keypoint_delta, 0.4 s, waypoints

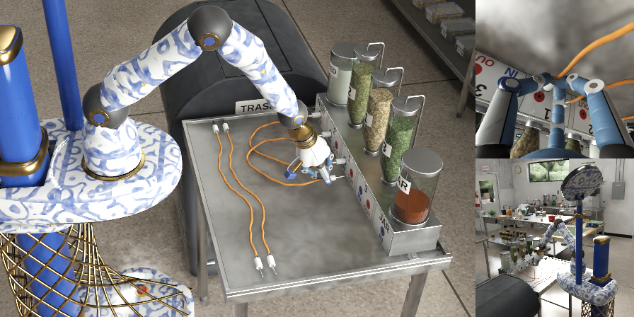R 253 1163 1342, 42 90 11, -25 0 97, 6, tips 0 -14 145, 6 7 142, -3 10 143. Base. Camera 1205, 1 63 77, 100 -2 0

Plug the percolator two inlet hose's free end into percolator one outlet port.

R502501499502501493496500513t500525485i478484481m520480479 B500500500
